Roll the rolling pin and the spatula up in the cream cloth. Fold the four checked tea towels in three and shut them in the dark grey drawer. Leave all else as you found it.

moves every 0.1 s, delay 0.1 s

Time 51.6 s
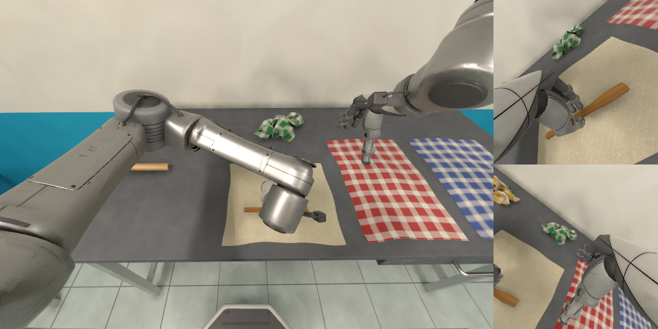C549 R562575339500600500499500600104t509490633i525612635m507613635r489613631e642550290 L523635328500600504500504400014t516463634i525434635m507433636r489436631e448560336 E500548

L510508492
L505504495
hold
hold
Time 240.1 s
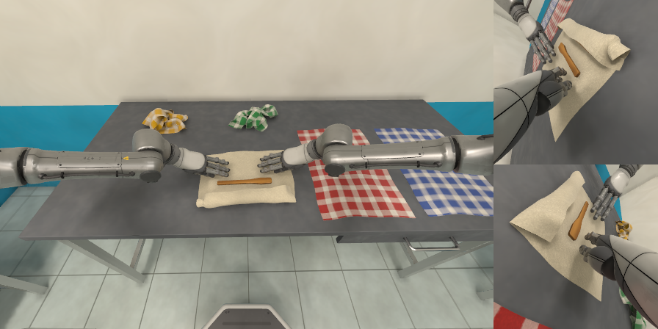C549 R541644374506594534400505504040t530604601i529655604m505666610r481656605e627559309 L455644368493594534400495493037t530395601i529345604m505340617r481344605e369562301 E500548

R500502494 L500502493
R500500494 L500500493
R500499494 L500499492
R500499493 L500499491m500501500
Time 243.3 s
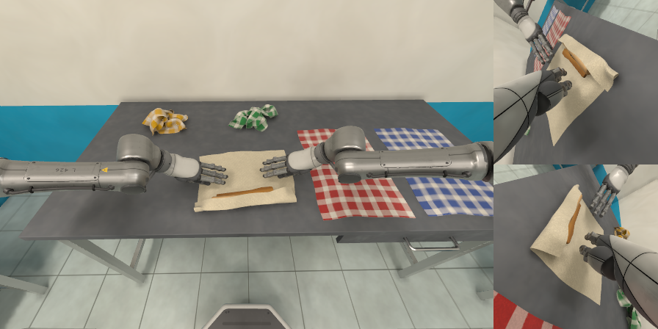C549 R543637362505595532400504504040t530604601i529655604m505666610r481656605e634556302 L454637354494595532400496493037t530395601i529346605m505338615r481344605e362559293 E500548

R507499470491500505500 L496499472491500495500
R508499464491500504500 L495499466491499495500
R507500462490501504500e510488487 L495499463491499495500
R506500463490501505500e509488488 L495500465490500495500m500501500
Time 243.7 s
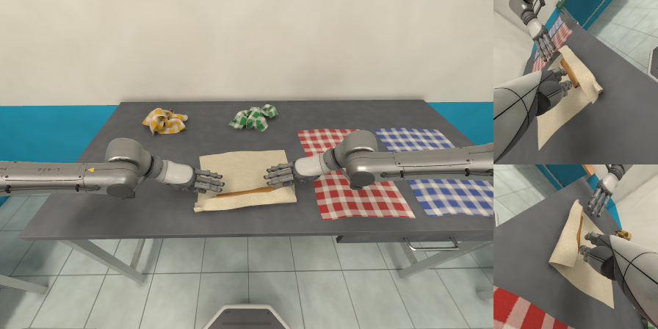C549 R546637350499598520400498505040t530604601i529655604m505666610r481656605e638551297 L452637343501598520400502492038t530395601i529346605m505337614r481344605e359554288 E500548

R506500467490500505500 L496501469490500495500
R505501475490500505500 L498501476491499495500m500496495
R503501484491501504500 L498501484491499496500
R501504491 L499504492494500498500e503495506
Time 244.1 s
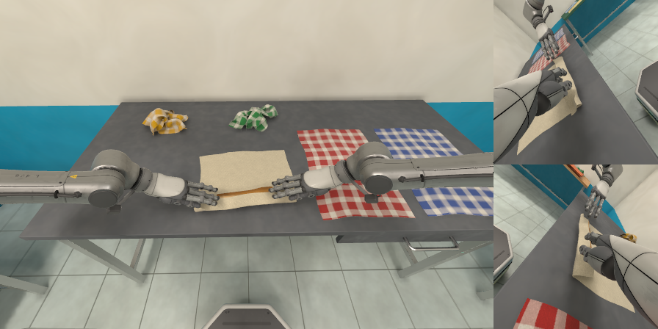C548 R548637336491599506401491506040t530604601i529655604m505666610r481656605e641547292 L451637330508599507401509491036t530395601i529346605m505340617r481344605e356550283 E500548

R500507496498500501500 L500507497
R500511498 L500511498m500501500
R500513499 L500512499500500500500m500497496
R500511499 L500511499
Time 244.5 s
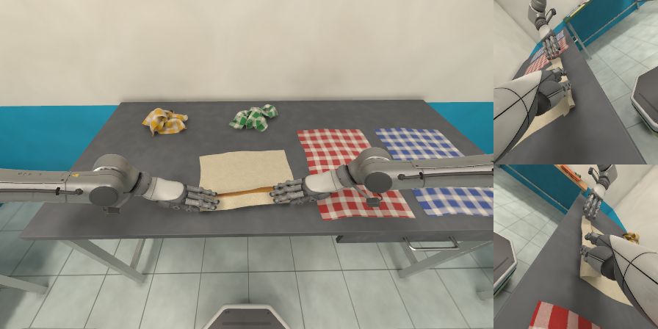C549 R548641334489599501401489507040t530604601i529655604m505666610r481656605e641548292 L450641327510599501401510490037t530395601i529346605m505338615r481344605e356550284 E500548

R500508499 L500508499
R500504499 L501504499
R500501500 L501501501
R500499503 L500500503
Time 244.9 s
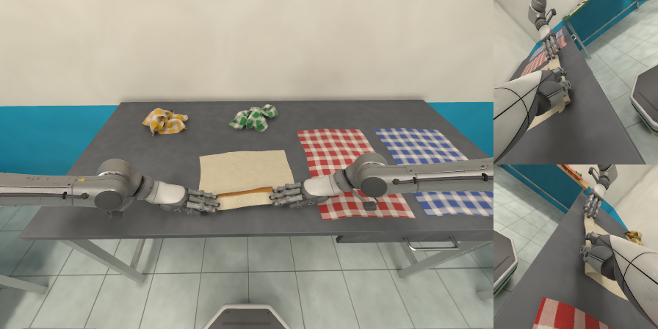C549 R548645334489599501401489507040t530604601i529655604m505666610r481656605e641551293 L450644327510599501401510490037t530395601i529346605m505338615r481344605e357553285 E500548

R499499504 L500499504
R499499505 L500499506
R500499506 L500499507
R500499508 L500499509m500501500r499500500
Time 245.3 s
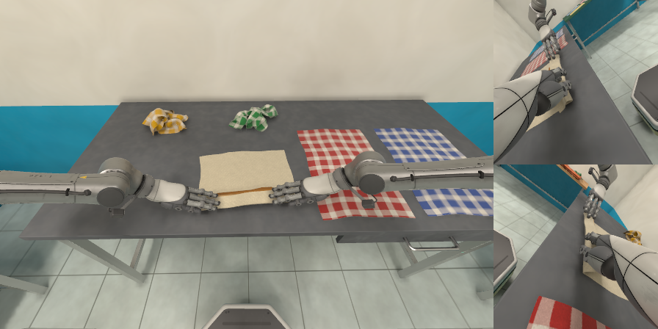C549 R548644336489599501401489507040t530604601i529655604m505666610r481656605e640551294 L450644330511599501401511490038t530395601i529346605m505338615r481343605e357553286 E500548

R500499509 L500500510m500496494
R499499509 L500500510m499495492
R500500509e494501508 L500500510m499494491r499501501
R500500509e494501508 L500500511m499499496
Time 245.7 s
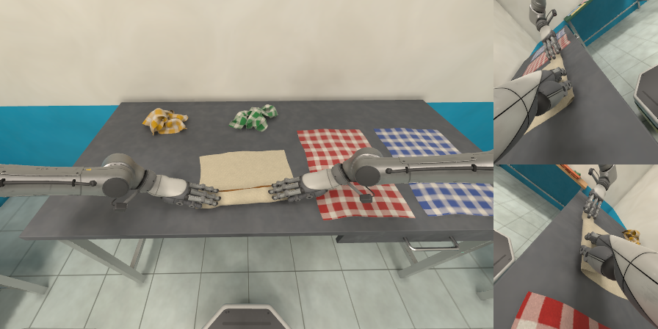C549 R548644340489599501401489507040t530604601i529655604m505666610r481656605e639552296 L450644334511599502401511490038t530395601i529346605m505336613r481343605e359553288 E500548

R500500510e495502507 L500500511m499498495
R500499510m500498502e495501507 L500499511m499498494r501500500
R500499509e495501507 L500499511
R500499509m500497502e495504506 L500499510m500502502
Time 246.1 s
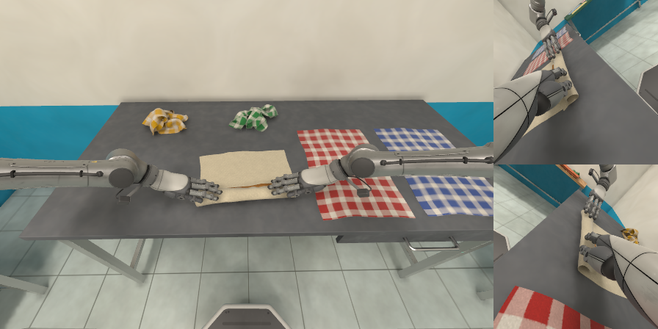C549 R548645344488599501401488507040t530604601i529655604m505667609r481656605e637552298 L450645339511599501401511490040t530395601i529346605m504333607r480344605e360554291 E500548

R500499508m500499500 L500499509m501503505
R500499507m500501499 L500499508m501503505
R500500506 L500500506m500502504
R500499505 L500499506m500501502
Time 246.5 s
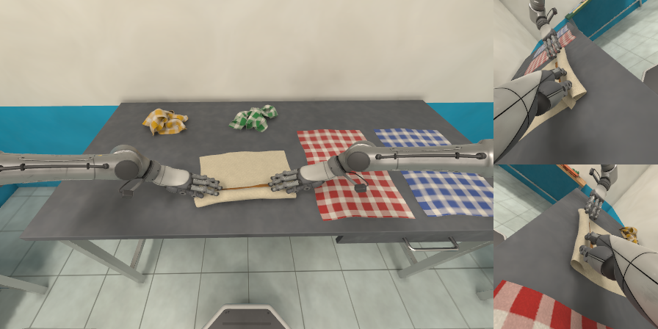C549 R548645348489599501401489507039t530604601i529655604m505665610r481656605e636553299 L450645343511599501401511490039t530395601i529346605m505335609r481344605e362555293 E500548

R500498504 L500499504m500499500
R500496503 L500496502
R500492501 L500492501
R500488500 L500488501
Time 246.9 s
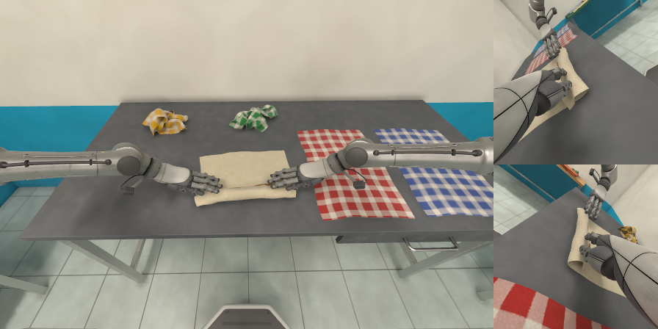C549 R548644350489599501401489507040t530604601i529655604m505666610r481656605e635554300 L450645345510599501401510490039t530395601i529346605m505335610r481344605e362555294 E500548

R500485500 L500485501
R500487501 L500487501
R500490502 L501490502
R500495506 L501494506
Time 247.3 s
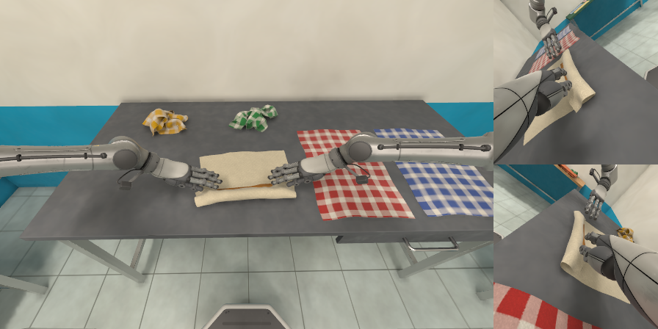C549 R548639351489599501401489507040t530604601i529655604m505666610r481656605e636551299 L450639346510599501401510490039t530395601i529346605m505334610r481344605e362552293 E500548

R500498510 L500497510
R499499516 L500499516
R499499522e489506514 L500500523e510506513
R500500526e487506516 L500500527e512507515
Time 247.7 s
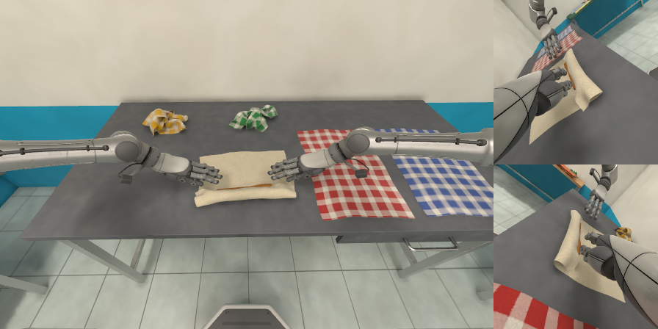C549 R548638356489599501401489507040t530604601i529655604m505666610r481656605e635552301 L450638351510599501401510490039t530395601i529346605m505334610r481344605e363553295 E500548

R500499527 L499499529e513508516
R500498526 L500498528e514506517
R500499525 L500498526
R500499520 L500499521
